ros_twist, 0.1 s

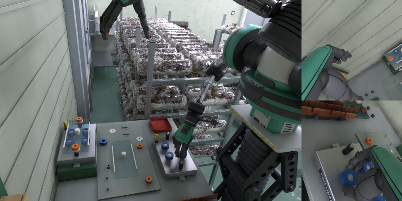R 259 -124 54, -1 2 -100, 77 64 1, 30, tips 13 23 124, 24 68 125, 6 69 125, -10 42 57, -22 42 52. L 534 -52 604, 0 0 -100, -100 0 0, 96, tips 15 12 123, 21 -106 124, 4 -106 125, -13 -107 122, -28 -104 102. Base. Camera 603 526 720, -22 -85 -48, -97 22 6

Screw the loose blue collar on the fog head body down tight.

right_twist: {linear: {x: 0.000, y: -0.007, z: -0.001}, angular: {x: -0.04, y: 0.04, z: -2.14}}
right_gripper: {position: 0.016}
right_thumb: {thumb_x: 0.000, thumb_y: 0.000, thumb_z: 0.000}
right_index: {index_x: 0.000, index_y: 0.000, index_z: 0.000}
right_middle: {middle_x: 0.000, middle_y: 0.000, middle_z: 0.000}
right_ring: {ring_x: 0.000, ring_y: 0.000, ring_z: 0.000}
right_little: {little_x: 0.000, little_y: 0.000, little_z: 0.000}
left_twist: {linear: {x: 0.000, y: 0.000, z: 0.000}, angular: {x: 0.00, y: 0.00, z: 0.00}}
left_gripper: {position: 0.096}
left_thumb: {thumb_x: 0.000, thumb_y: 0.000, thumb_z: 0.000}
left_index: {index_x: 0.000, index_y: 0.000, index_z: 0.000}
left_middle: {middle_x: 0.000, middle_y: 0.000, middle_z: 0.000}
left_ring: {ring_x: 0.000, ring_y: 0.000, ring_z: 0.000}
left_little: {little_x: 0.000, little_y: 0.000, little_z: 0.000}
cmd_vel: {linear: {x: 0.000, y: 0.000}, angular: {z: 0.00}}
